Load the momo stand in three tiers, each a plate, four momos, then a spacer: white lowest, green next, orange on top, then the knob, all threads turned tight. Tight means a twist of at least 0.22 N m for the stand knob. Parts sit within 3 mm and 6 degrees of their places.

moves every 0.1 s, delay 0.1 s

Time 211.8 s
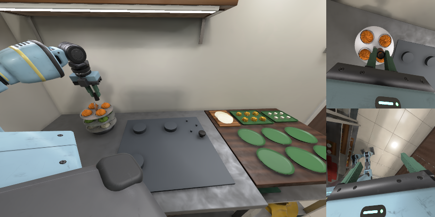C531 R598541186500600500566500425110e569500115 L408563384498597526600501505021e375525303 E549532

L490502497
L489505496
L491507497
L495508498
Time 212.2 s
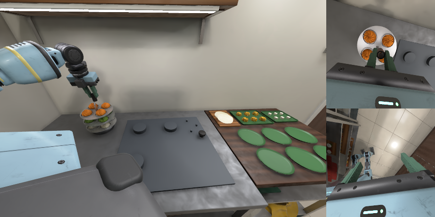C531 R598541186500600500566500424110e569500115 L405564383498597526600501505021e374525300 E549532

L499509500
L500511500
L500512500
L500513500
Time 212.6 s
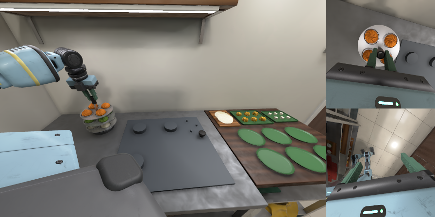C531 R598541186500600500566500424110e569500115 L404568383498597526600501505021e373525299 E549532

L500514500e498506500
L500518500
L500520500
L500516500
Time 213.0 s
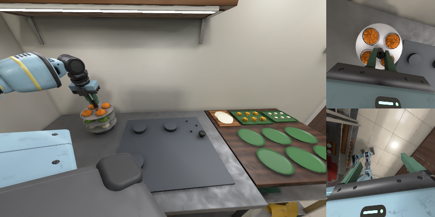C531 R598541186500600500566500424110e569500115 L404575383498597526600501505021e373528299 E549532

L500509500500500500511
L501504500
hold
hold
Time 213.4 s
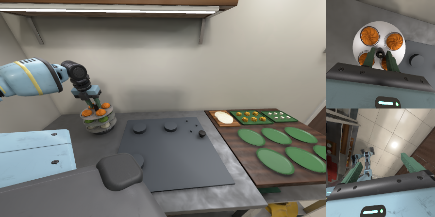C531 R598541186500600500566500424110e569500115 L404579383498597526600501505032e372528299 E549532

hold
hold
L500494494
L501489489
L505485484499499500500
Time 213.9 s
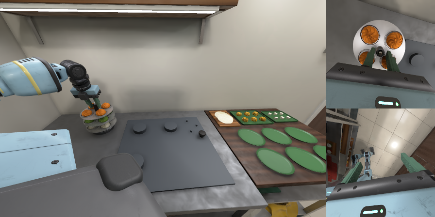C531 R598541186500600500566500424110e569500115 L404578381498597526600501505032e372528298 E549532

L512485483499498500500
L525491486499496500500
L537498491498494499500
L546504494497493499500e510503525
